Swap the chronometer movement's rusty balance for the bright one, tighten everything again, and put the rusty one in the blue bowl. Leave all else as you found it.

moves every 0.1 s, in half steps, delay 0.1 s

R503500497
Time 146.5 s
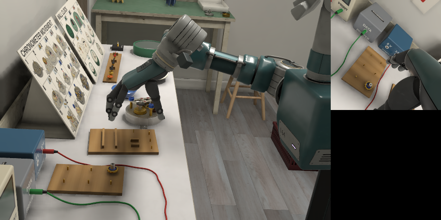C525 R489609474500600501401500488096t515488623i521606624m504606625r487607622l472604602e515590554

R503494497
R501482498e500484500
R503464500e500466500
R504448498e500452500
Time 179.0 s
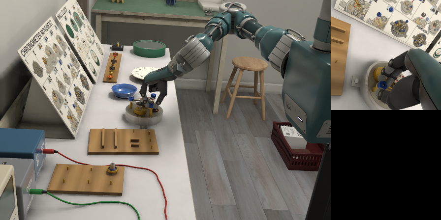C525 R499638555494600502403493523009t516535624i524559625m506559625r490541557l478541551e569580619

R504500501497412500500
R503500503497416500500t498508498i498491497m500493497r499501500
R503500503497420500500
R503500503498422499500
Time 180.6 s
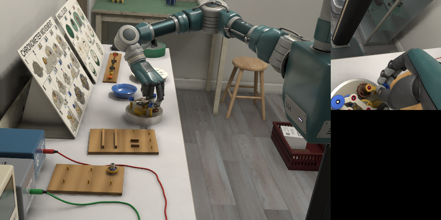C525 R499638557505600495578493438004t519538623i523553624m506560626r489543556l478542551e545575605

R499498489501420498500t493504499m500492497e453486451
R499498489500450500500t497502500i500500499m500497499
Rt500501500i501501500m499501501
Rt499500499i501501500m499502500
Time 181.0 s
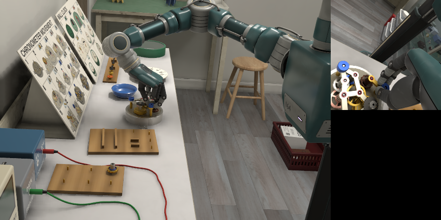C525 R499638557507600499599493490006t520536624i523553624m507560626r489543556l478542551e535572595

Rt498499499i500502500
Rt497498500i500502500m500502500
Rt497497500i500504500m500504500
Rt497497500m500503500
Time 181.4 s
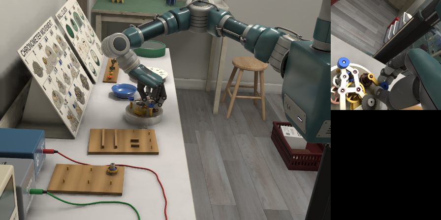C525 R498638556507600499599493493010t521534623i524557624m506562626r489543556l478542551e535572595

hold
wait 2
Ri499499500
Rt500501500
Ri500499500
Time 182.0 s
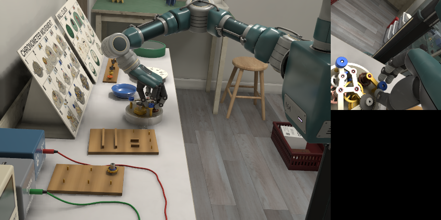C525 R498638555507600499599493492016t518531623i523560624m506565626r489543556l478542551e535572595

Rt501501500
hold
R503498500500510500500
R503496500500532500500t500501499i500499499
R504496501500560500500t500502499
R504496501500590500500e549506548
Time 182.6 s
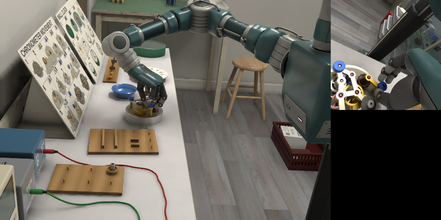C525 R498638555507600498597492478016t519532623i524559624m506565626r489543556l478542551e536573596

R506496502500610500500
R504494501500618500500
R506494500499618502500e600518571
R506496500500618503500t500500501
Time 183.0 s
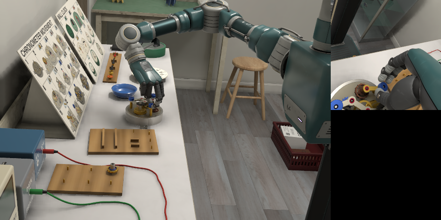C525 R499637556505600494556492418014t519533623i524559623m506565626r489543556l478542551e548575607

R506498500500618503500t498499501i500504501r500498503l500499503
R506500500499616502500t497497501i500505501r501497504
R504498498499610502500r501497504l501497503
R503498497500600503500i500502501r500498503l501498503
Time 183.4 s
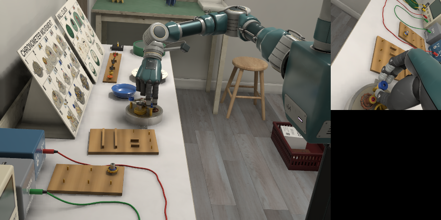C525 R499637556499600493479493403018t517531624i524563624m506565626r490540559l478541553e570581619

R504498495500590503500r500500502
R504500495500584503500
R504498495502582501500t499499500i500501500r500500502l500500502
R504498495500582500500r500500502
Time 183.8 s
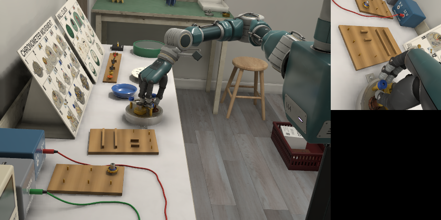C525 R499637556495600495426493434020t516530624i524564625m506566626r490540562l478539556e584587623

R502498494499582502500t499499501
R501498496500584503500r500500502l501500502
R501498496502584501500
R500498494502590501500r500501501
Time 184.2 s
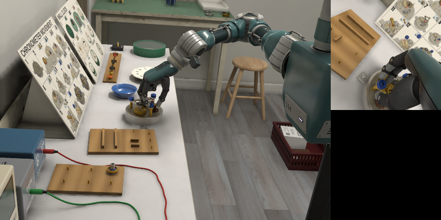C525 R500637556493600499401493485022t515529625i524565625m506565626r490539565l479539558e583587622

R500498494502600501500r500501501l500500501
R497500495502608501500
R498502496500614500500e362454431
R497502497501618498500
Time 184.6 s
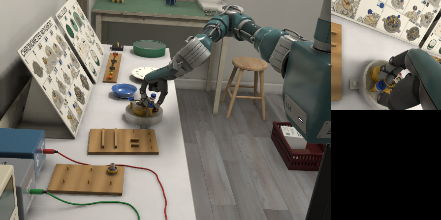C525 R499637556493600503415492552022t515529625i524565625m506565626r490540566l479539559e563580616

R500500497503620497500e386464417
R501502496503618497500e406452413
R501500498503618497500e427440416
R500498500503608497500e448452431
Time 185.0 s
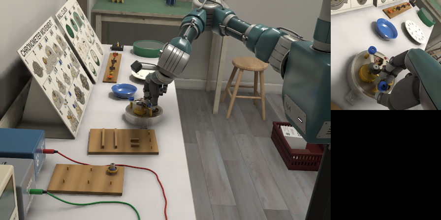C525 R499638555498600507480493598022t515529625i524565625m506565626r490540566l479539560e540572600

R500500500501590498500e467468450
R501500498501560498500e482476469
R504500498500528500500t500499500
hold
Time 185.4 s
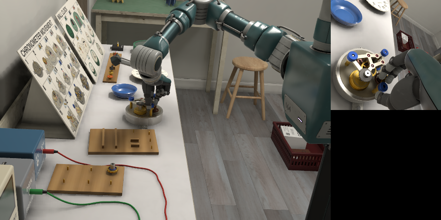C525 R498638556503600507534492594021t515529625i524565625m506565626r490540566l479539560e532564589

hold
Rt500506500i500496500m500494500
hold
Rt500506499i500495500m500494499
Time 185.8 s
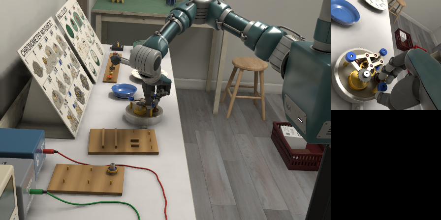C525 R499638556502600507535493594018t515530625i524563625m506562626r490540566l479539560e532563589

R501500498t500500499i500495500m500494499
Ri500495500m500495500
Ri500495500m500501500
Ri500495500m500501500
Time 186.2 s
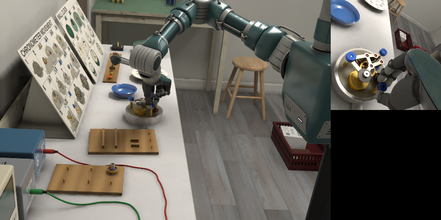C525 R499638556503600507535492594013t515530624i524558626m506557626r490540566l479539560e532563589

Rt500505499i499499499m500498499
Rt501509498i498498498m500494498r500500498l500501498
Rt501513496i498495497m500492497r500500497l501500497
R503500497500486500500t501509498i499496499m500494498l501500497
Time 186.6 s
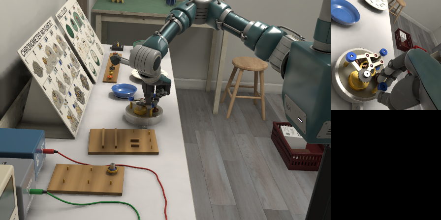C525 R499638556503600507535493594011t515531624i524557625m506558625r490540565l479539558e532564589

R503498497500462500500r500500497l501500497
R504498498500432500500i499495499r500500497
R503500500500406500500t499510497i499494498r500500497l500500498e535490536
R503500500500390500500r500500497l500500498
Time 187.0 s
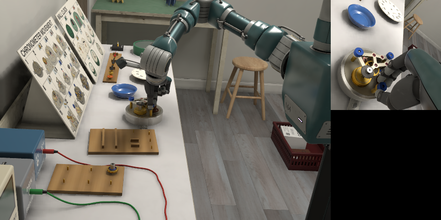C525 R499638556500600507502493600010t517532624i524557626m507557625r491540561l479539555e534563591

R504500498500384500500t498512496l500500498
R507500498500382500500i499494498m499495498r500501497l500501498e596560597
R507500498500382500500e621592605
R507498501499386502500l500501499
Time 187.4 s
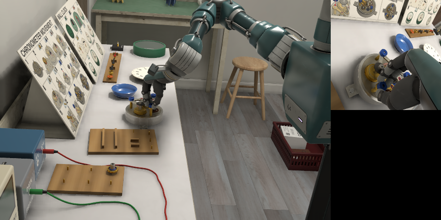C525 R499638556495600505429493570009t516533624i524558626m506557625r491541558l479540552e548566605

R507498501499390502500t499510497i498492497r499501499l500501499
R508500499500396500500
R506500500500404500500
R506500500498410499500t499508498i498490496m500493497r500502499
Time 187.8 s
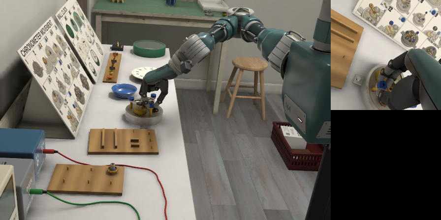C525 R499638556493600501400493502009t516534623i524559626m506558626r490541556l478541551e574582620

R504500501497416500500
R504500501497420500500
R506500502498422499500
R504500501498422496500
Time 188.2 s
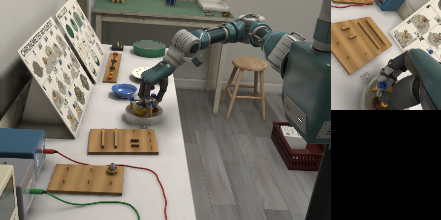C525 R499638556493600497416492446009t515534624i525558625m506558626r490543556l478541551e585588623

R504500501498418496500
R503500503497416497500
R503500503498410499500t495508497i498492497l500501500
R500500503498402499500
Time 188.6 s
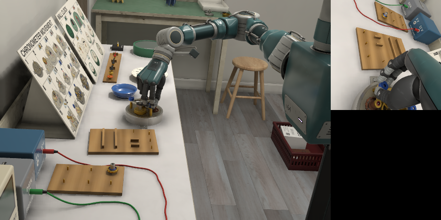C525 R499638556496600493458493409008t520535624i524556625m506560626r490543556l478541551e580585622

R499500502498392499500t491506498i499495499e395460462
R494500500498386496500
R494500498500382497500t492504499i499499500
R495500496500382497500m500488494e386480430
